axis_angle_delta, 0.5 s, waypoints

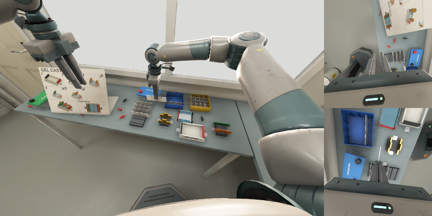R 645 -54 141, 0 0 -100, -95 32 0, 1. L 556 264 335, 0 0 -100, 94 -35 0, 18. Camera 135 -11 599, 66 -10 -74, -15 -99 0

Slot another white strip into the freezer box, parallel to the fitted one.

right position: 6.3 -13.4 -2.2; rotation: -0.13 0.03 0.99 1.9; gripper: 0.0
left position: 0.0 0.0 0.0
